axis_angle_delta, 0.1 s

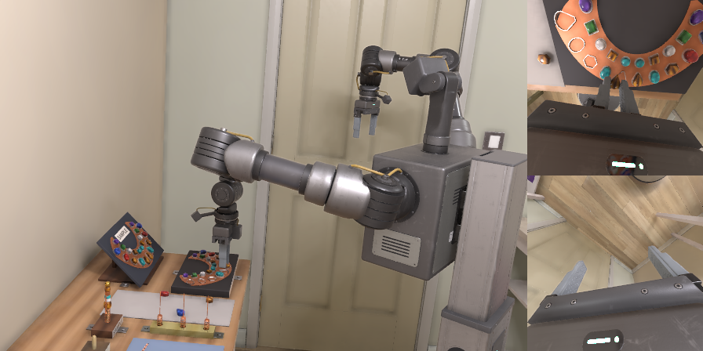R 480 -446 384, 0 0 -100, 0 100 0, 110. L 530 230 58, -1 0 -100, 46 -89 0, 17. Base. Camera -428 1326 670, 59 -77 -23, -78 -62 7

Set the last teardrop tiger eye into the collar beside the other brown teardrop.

right position: -0.1 0.1 0.1
left position: 0.4 -1.1 -0.6; rotation: -0.11 -0.92 -0.38 0.6; gripper: 0.0
base: 0.0 0.0 0.0
